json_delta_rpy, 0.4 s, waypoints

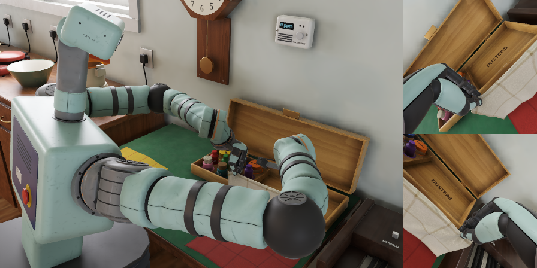R 538 -278 159, 0 0 -100, 97 24 0, 0, tips 10 35 104, 18 38 104, 4 43 106. L 489 -84 159, 0 0 -100, -97 -24 0, 0, tips 14 -29 103, 18 -41 105, 4 -35 103. Base. Camera -114 -783 733, 51 74 -45, 83 -56 0

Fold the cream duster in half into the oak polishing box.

{"right": {"position": {"x": 0.0, "y": 0.1, "z": -1.0}, "rotation": {"roll": 0.0, "pitch": 0.1, "yaw": 0.1}, "grip": 0.01, "thumb": {"thumb_x": 6.8, "thumb_y": 32.2, "thumb_z": -18.7}, "index": {"index_x": -3.8, "index_y": -19.8, "index_z": -12.2}, "middle": {"middle_x": 0.4, "middle_y": -12.2, "middle_z": -6.6}}, "left": {"position": {"x": -0.5, "y": 0.2, "z": -1.6}, "rotation": {"roll": 0.1, "pitch": 0.0, "yaw": 0.0}, "thumb": {"thumb_x": 2.2, "thumb_y": -29.4, "thumb_z": -14.8}, "index": {"index_x": -3.8, "index_y": 22.7, "index_z": -13.9}, "middle": {"middle_x": 0.5, "middle_y": 7.1, "middle_z": -4.7}}}
